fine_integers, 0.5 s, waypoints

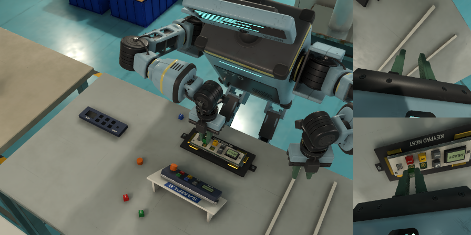R 436 7 63, 0 -1 -100, -1 100 -1, 13. L 453 339 128, -1 0 -100, -49 87 0, 30. Base. Camera 1125 365 1042, -55 -38 -75, -54 84 -3
43574,734,6299,-158,31375,-95,1306,45258,33940,12824,7955,-30319,-50,3000,0,0,0

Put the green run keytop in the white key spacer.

43487,668,5084,-147,31432,-132,821,45269,33882,12845,7957,-30320,-50,3000,-3,-6,0
